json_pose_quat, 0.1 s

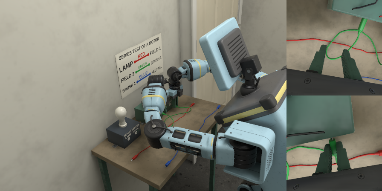R 614 -135 45, 1 0 -100, 0 -100 0, 11. L 583 43 101, 1 -17 -99, 0 -99 17, 32. Base. Camera -124 1005 872, 57 -66 -48, -79 -61 -10
{"right": {"position": [0.614, -0.135, 0.045], "rotation": [0.001, -1.000, -0.002, -0.005], "gripper": 0.011}, "left": {"position": [0.583, 0.043, 0.101], "rotation": [0.086, 0.996, -0.002, 0.005], "gripper": 0.032}, "base": [0.000, 0.000, 0.000]}

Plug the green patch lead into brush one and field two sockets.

{"right": {"position": [0.620, -0.135, 0.045], "gripper": 0.000}, "left": {"position": [0.583, 0.042, 0.101]}}
